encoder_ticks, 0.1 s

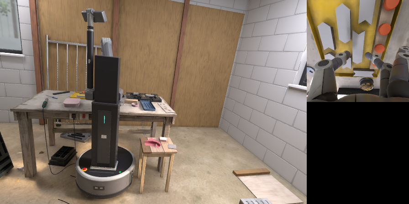R joints -29 31 -9 114 -3 42 -4, 518 177 65, 0 0 -100, 99 14 0, 42, tips 0 -34 176, 30 119 162, 0 32 178, -30 124 157. Torso joints 716. Base. Camera -1557 -324 600, 96 -6 -28, -3 -99 11
1724,2395,1948,3343,2012,2529,1997,42,0,-34,176,30,119,162,0,32,178,-30,124,157,716,0,0,2048

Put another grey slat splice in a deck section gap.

1727,2407,1951,3344,2018,2515,1998,42,0,-34,176,30,124,157,0,31,178,-30,124,157,716,0,0,2048
